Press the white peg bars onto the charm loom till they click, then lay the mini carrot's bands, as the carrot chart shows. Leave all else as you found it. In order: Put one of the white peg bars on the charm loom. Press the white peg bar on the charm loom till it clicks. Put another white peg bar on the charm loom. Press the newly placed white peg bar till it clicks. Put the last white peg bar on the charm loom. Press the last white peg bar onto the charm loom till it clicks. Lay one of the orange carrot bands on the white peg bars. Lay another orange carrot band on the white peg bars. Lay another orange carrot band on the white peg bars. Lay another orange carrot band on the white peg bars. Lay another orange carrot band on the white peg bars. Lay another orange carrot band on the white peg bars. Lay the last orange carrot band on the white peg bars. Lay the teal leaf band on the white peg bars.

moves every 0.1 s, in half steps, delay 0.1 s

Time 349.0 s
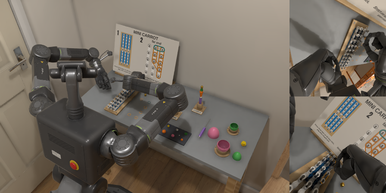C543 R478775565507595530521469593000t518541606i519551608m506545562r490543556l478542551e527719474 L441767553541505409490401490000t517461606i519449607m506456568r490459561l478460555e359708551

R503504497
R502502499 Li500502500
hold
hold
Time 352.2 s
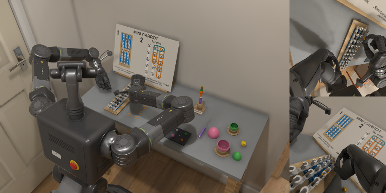C543 R478775566503582557505443582000t518541606i519551608m506545562r490543556l478542551e534730467 L441767553541505409490401490000t518460606i519449608m506456568r490459561l478460555e359708551

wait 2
Rt501508495i502490493
hold
Rt501505497i502493495
Rt500504498i501493496
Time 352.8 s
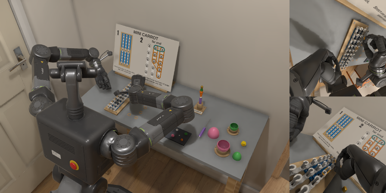C543 R478776565503582557505443582000t518541606i519551608m506545562r490543556l478542551e534729467 L441767553541505409490401490000t518460606i519449608m506456568r490459561l478460555e360708551

Ri501494496
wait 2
R501494498
R501488498
R501482498
R501482498
R501486498
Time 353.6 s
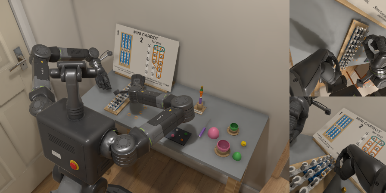C543 R478774565503582557505443582000t518541606i519551608m506545562r490543556l478542551e534729467 L441767553541505409490401490000t518460606i519449608m506456568r490459561l478460555e360708551

hold
hold
Rt501505497i502493495
hold
Rt501506497
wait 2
R501498488496506501500t501507497i502492495
R500496479491514502500
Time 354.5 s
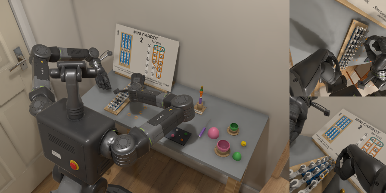C543 R478773565503582557505443582000t518541606i519551608m506545562r490543556l478542551e534728467 L441767553541505409490401490000t518460606i519449608m506456568r490459561l478460555e360708551

R498494470486522505500t501507496
R499494466482528505500i502492494e485478517
R500496463479532507500e483476518
R501494461479532507500t501509495i502490493e480478519
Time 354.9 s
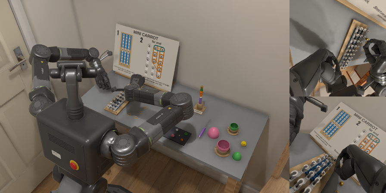C543 R478773560508587549517450585000t518541606i519551608m506545562r490543556l478542551e533725469 L441767553541505409490401490000t518460606i519449608m506456568r490459561l478460555e360708551

R501496459479534507500e480484519
R501496459478534506500t501510494i502489492e478486521
R501496461478534506500i502489492e478490519
R501498461479534507500e478494519
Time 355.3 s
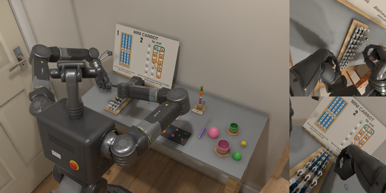C543 R479773552513593534539464585000t518541606i520550608m506545562r490543556l478542551e529722473 L441767553541505409490401490000t518460606i519449608m506456568r490459561l478460555e360708551

R502506457483534508500e481502517
R502514455488536507500
R502518455490538507500
R502522455492538508500
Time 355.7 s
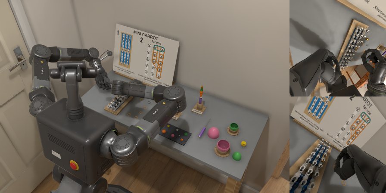C543 R479774544514597519560476576000t518541606i519550608m506545562r490543556l478542551e526722476 L441767553541505409490401490000t518460606i519449608m506456568r490459561l478460555e360708551

R502524455492536506500e487520511
R502522457492534506500e487508511
R501518465495528505500e487498509
R503518474497522503500e490496507
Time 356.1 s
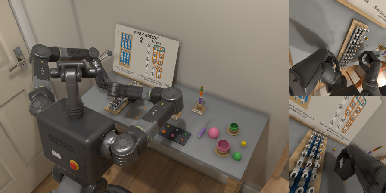C543 R479779535513599511578483560000t518541606i519550608m506545562r490543556l478542551e523725478 L441767553541505409490401490000t518460606i519449608m506456568r490459561l478460555e360708551

R502520486498512501500e492496506
R500522492498504501500e495498505
R501516498e497498503
hold
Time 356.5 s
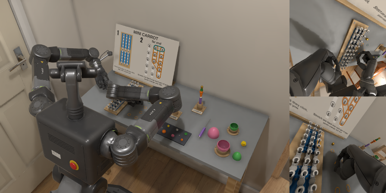C543 R480783532512599507584486552000t518541606i519550608m506545562r490543556l478542551e521725479 L441767553541505409490401490000t518460606i519449608m506456568r490459561l478460555e360708551

hold
hold
hold
R501500496
R501502498
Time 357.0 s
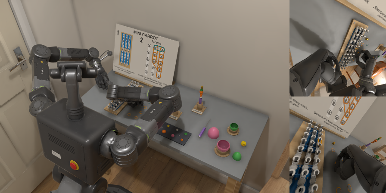C543 R480784532512599507584486553000t518541606i519550608m506545562r490543556l478542551e521724479 L441767553541505409490401490000t518460606i519449608m506456568r490459561l478460555e359708551

R501504498
R501504498
R501506498
R501504498
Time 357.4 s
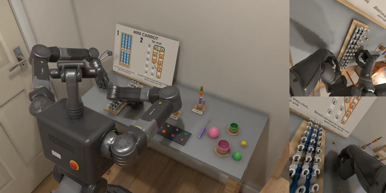C543 R480786532512599507584486553000t518541606i519550608m506545562r490543556l478542551e521725479 L441767553541505409490401490000t518460606i519449608m506456568r490459561l478460555e360708551

R501502498
hold
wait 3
R501494498
R501488498
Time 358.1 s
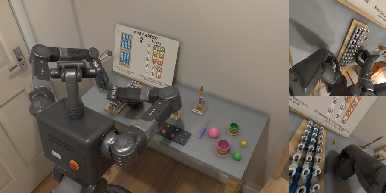C543 R480786532512599507584486553000t518541606i519550608m506545562r490543556l478542551e521726479 L441767553541505409490401490000t518460606i519449608m506456568r490459561l478460555e360708551

R501484498
R501482496499496502500
R501474496496490505500
R502464499493482509500
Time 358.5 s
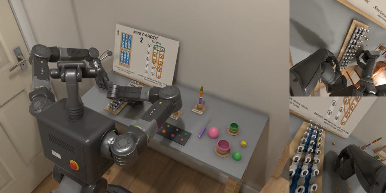C543 R480783532511599507583487554000t518541606i519550608m506545562r490543556l478542551e522724479 L441767553541505409490401490000t518460606i519449608m506456568r490459561l478460555e360708551

R502452501493476510500
R502446499490472512500
R502450499491474510500e526468472
R502460501493478509500
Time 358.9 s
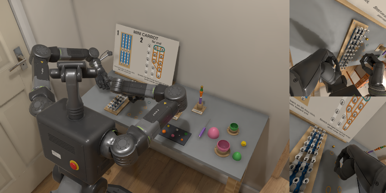C543 R480774532503600502574496567000t518541606i519550608m506545562r490543556l478542551e527720474 L441767553541505409490401490000t518460606i519449608m506456568r490459561l478460555e360708551

R500476500
hold
hold
R501498498500500500500
hold
